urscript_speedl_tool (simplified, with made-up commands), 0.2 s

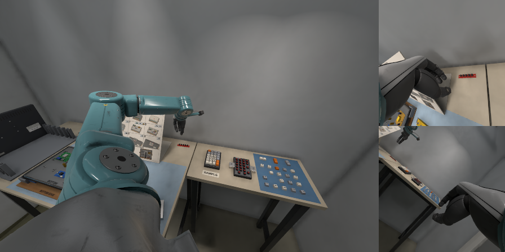R 330 474 -61, 14 82 55, 21 -57 79, 13, tips 15 27 125, 16 67 126, 6 44 74. L -53 425 622, 0 100 -1, 45 -1 -89, 22, tips 15 -28 125, 21 -65 125, 4 -65 125. Base. Head 60 32. Camera 598, 0 53 85, 100 0 0

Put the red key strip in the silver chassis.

right: speedl(in_tool([0.000, 0.000, 0.000, 0.00, 0.00, 0.00]), a=5)
right: rq_move(220)
right: set_thumb([0.000, 0.000, 0.000])
right: set_index([0.000, 0.000, 0.000])
right: set_middle([0.000, 0.000, 0.000])
left: speedl(in_tool([0.086, -0.145, 0.222, -0.07, -0.02, 1.23]), a=5)
left: rq_move(196)
left: set_thumb([0.000, 0.000, 0.000])
left: set_index([0.000, 0.000, 0.000])
left: set_middle([0.000, 0.000, 0.000])
set_base([0.000, 0.000, 0.00])
set_head([0.00, 0.00])
